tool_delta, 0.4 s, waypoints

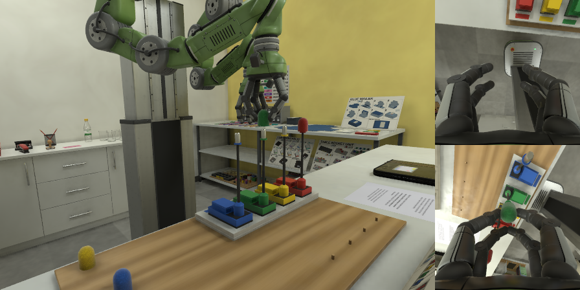R 121 35 630, 0 100 0, -89 0 45, 20, tips 18 -16 146, 18 20 146, -18 5 146, -18 -5 146. L 125 64 931, 0 100 0, -72 0 -70, 49, tips 18 33 147, 18 -32 147, -18 -32 147, -18 32 147. Base. Camera 1057, -1 17 99, 100 3 0

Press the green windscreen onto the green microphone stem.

R501500507500500500485t500517493i500475490m500476486r500525486 L500500500500500500501t500500501i500500500m500500500r500500500
